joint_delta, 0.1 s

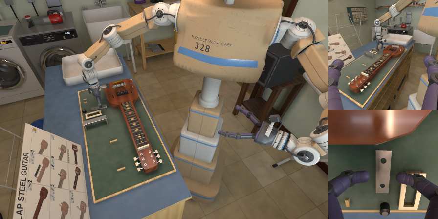R joints 21 66 -43 47 -61 -3 16, 230 -643 40, 0 0 -100, 73 68 0, 38, tips 0 -28 130, 0 26 131. L joints 60 40 -59 70 -73 59 108, 381 127 372, -25 -97 -7, -97 25 0, 126, tips 0 75 146, 0 -74 147. Torso joints 712. Base. Camera 891 78 888, -65 -27 -71, -38 93 -1

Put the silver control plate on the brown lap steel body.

R520469481442515504468501t500501500i500500500 B500500500
